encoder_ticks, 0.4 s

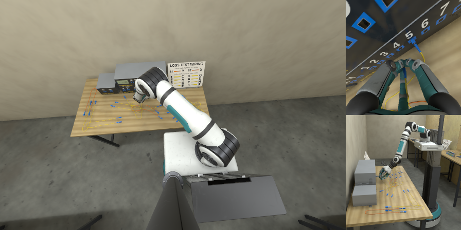R joints -43 69 83 -101 30 -44, 655 382 63, 70 -3 -72, -72 -1 -70, 23, tips 0 -6 147, 9 0 147, 15 21 150, -16 22 150, -11 1 148. Torso joints 867. Base. Camera 3 185 950, 41 -3 -91, -8 -100 0
1562,2835,2988,895,2389,1551,23,0,-6,147,9,0,147,15,21,150,-16,22,150,-11,1,148,867,0,0,2048

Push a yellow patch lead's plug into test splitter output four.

1558,2821,2938,1236,2336,1197,8,0,0,144,-4,-2,140,15,21,150,-16,22,150,2,-1,142,867,0,0,2048
